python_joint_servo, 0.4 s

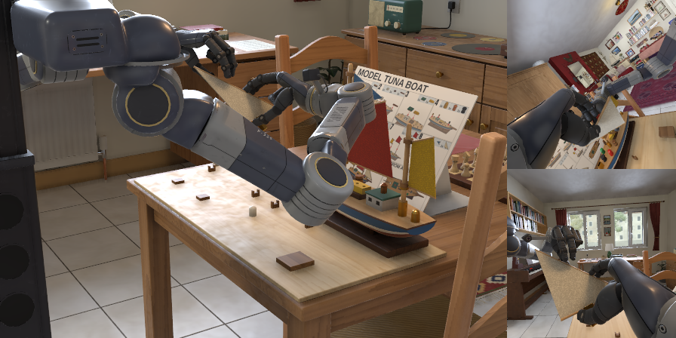R joints 24 61 -64 71 135 -73 -36, 436 62 274, -60 61 -52, 30 77 56, 71, tips 14 4 124, 24 89 125, 6 90 125, -10 42 58, -22 41 53. L joints 85 76 -74 133 107 -35 -18, 381 97 336, 38 -52 -77, -41 65 -64, 17, tips 15 -32 124, 24 -64 125, 6 -64 125, -9 -40 66, -21 -39 59. Torso joints 523. Base. Camera -359 -1230 651, 50 81 -32, 85 -52 -1
right.servo_j([0.427, 1.059, -1.120, 1.238, 2.351, -1.273, -0.628])
right.gripper.move(0.071)
right.move_thumb(0.014, 0.004, 0.124)
right.move_index(0.024, 0.089, 0.125)
right.move_middle(0.006, 0.090, 0.125)
right.move_ring(-0.010, 0.042, 0.058)
right.move_little(-0.022, 0.041, 0.053)
left.servo_j([1.489, 1.334, -1.294, 2.321, 1.875, -0.611, -0.321])
left.gripper.move(0.017)
left.move_thumb(0.015, -0.032, 0.124)
left.move_index(0.024, -0.064, 0.125)
left.move_middle(0.006, -0.064, 0.125)
left.move_ring(-0.009, -0.040, 0.066)
left.move_little(-0.021, -0.039, 0.059)
torso.move(0.523)
base.move(0.000, 0.000, 0.000)

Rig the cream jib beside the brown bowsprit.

right.gripper.move(0.056)
right.move_thumb(0.016, 0.011, 0.124)
right.move_index(0.024, 0.086, 0.125)
right.move_middle(0.006, 0.086, 0.125)
right.move_little(-0.021, 0.041, 0.054)
left.servo_j([1.439, 1.327, -1.417, 2.313, 1.749, -0.510, -0.297])
left.gripper.move(0.006)
left.move_thumb(0.016, -0.041, 0.122)
left.move_index(0.023, -0.059, 0.124)
left.move_middle(0.006, -0.059, 0.124)
left.move_ring(-0.010, -0.040, 0.064)
left.move_little(-0.021, -0.040, 0.057)
